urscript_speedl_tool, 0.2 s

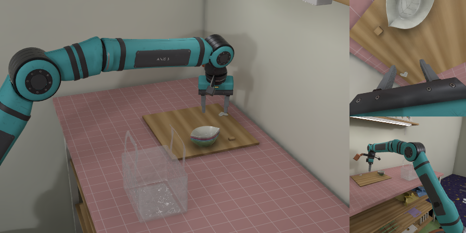R 131 709 1473, 1 98 22, -100 0 5, 62. Camera 790, 0 45 89, 100 0 0

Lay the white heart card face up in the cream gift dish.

speedl(in_tool([-0.070, -0.029, 0.023, -0.12, 0.15, -0.67]), a=5)
rq_move(122)
